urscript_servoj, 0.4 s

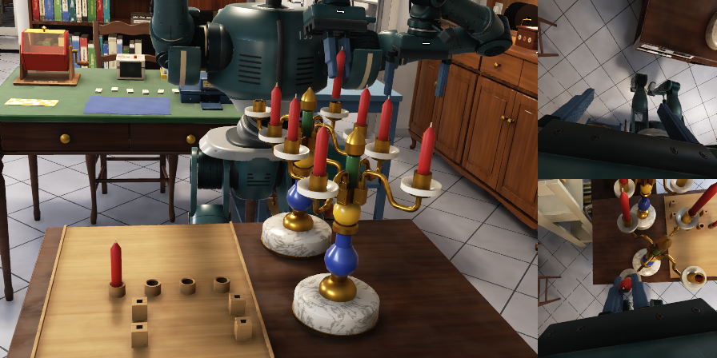R joints 131 8 -93 96 -76 85 78, 410 59 320, 45 5 -89, 18 -98 3, 15. L joints 136 77 -99 135 -56 108 -117, 260 282 252, 0 0 -100, 0 -100 0, 110. Torso joints 320. Base. Camera 1520 -290 543, -91 19 -36, 18 98 7
servoj([2.2827, 0.1320, -1.6173, 1.6699, -1.3266, 1.4846, 1.3540]) # right
rq_move(221) # right
servoj([2.3797, 1.3353, -1.7224, 2.3497, -0.9742, 1.8773, -2.0458]) # left
rq_move(0) # left
set_torso([0.320])
set_base([0.000, 0.000, 0.0000])

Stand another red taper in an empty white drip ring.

servoj([2.2608, 0.1348, -1.6366, 1.7011, -1.3533, 1.4570, 1.3786]) # right
rq_move(255) # right
servoj([2.3788, 1.3337, -1.7230, 2.3485, -0.9748, 1.8766, -2.0460]) # left
